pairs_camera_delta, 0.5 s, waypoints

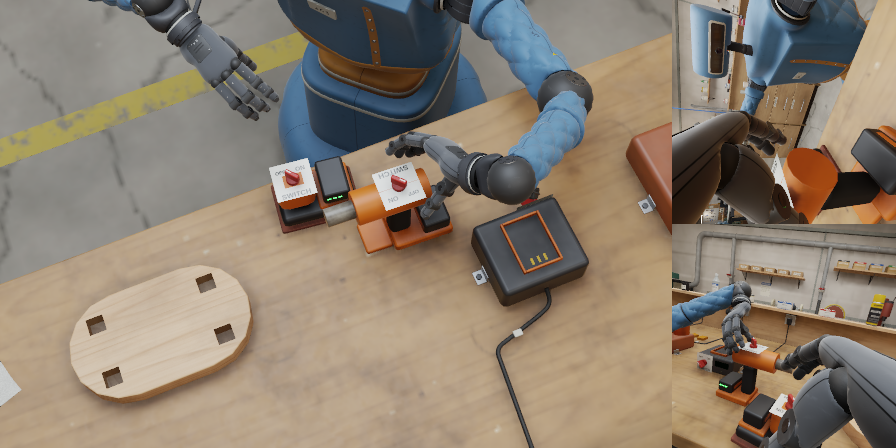R -132 -239 1773, 65 40 65, 31 63 -71, 94, tips 17 -9 123, 29 102 125, 6 102 125, -18 102 121. L 134 -71 1732, -56 45 69, 28 89 -35, 96, tips 17 9 123, 29 -104 124, 6 -103 125, -18 -104 121. Camera 1733, -5 -41 -91

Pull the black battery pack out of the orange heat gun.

R: position x=+0 y=+0 z=+0 thumb thumb_x=+0 thumb_y=+0 thumb_z=+0 index index_x=+0 index_y=-1 index_z=+1 middle middle_x=+0 middle_y=+0 middle_z=+0 ring ring_x=+0 ring_y=+0 ring_z=+0 | L: position x=+27 y=-22 z=-33 rotation rx=+8.2 ry=-6.4 rz=-10.1 thumb thumb_x=+0 thumb_y=+0 thumb_z=+0 index index_x=+0 index_y=+1 index_z=+0 middle middle_x=+0 middle_y=+0 middle_z=+0 ring ring_x=+0 ring_y=+1 ring_z=+0
